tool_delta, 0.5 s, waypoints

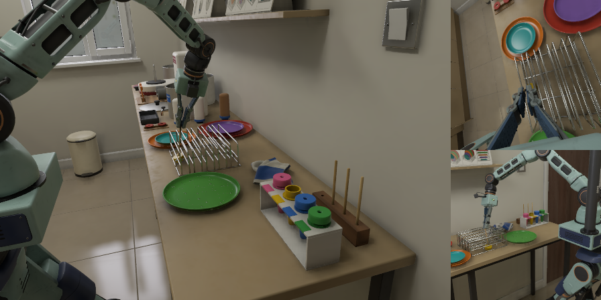R -166 317 1083, -32 91 26, 93 25 28, 6. Base. Camera 466, -2 37 93, 100 5 0

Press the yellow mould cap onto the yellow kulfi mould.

R499498500491500498494 B500500500
